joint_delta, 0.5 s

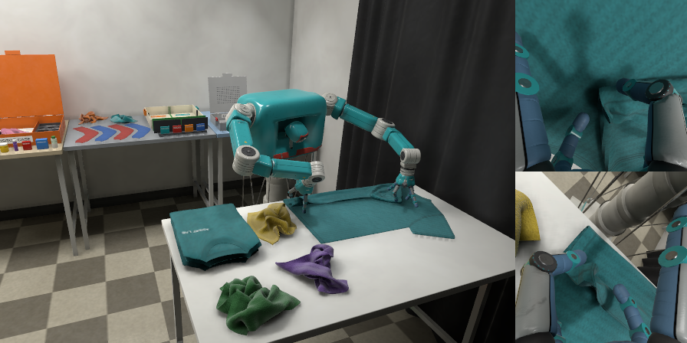R joints 63 41 -73 96 111 -89 -13, 312 -131 865, -63 15 -76, 23 97 1, 45, tips 0 -30 123, 89 0 115, 0 29 123, -89 0 115. L joints 61 44 -59 68 74 -84 108, 557 303 832, 0 0 -100, -24 -97 0, 46, tips 0 30 123, 93 0 112, 0 -29 123, -92 0 112. Torso joints 452. Base. Camera 1458 -1181 1615, -75 54 -39, 57 82 3

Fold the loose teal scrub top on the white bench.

R507499500491495496498515t500492500i506500495m500508501r495500496 L509486500472500500488515t500507500i504500497m500491500r497500498 B500500500
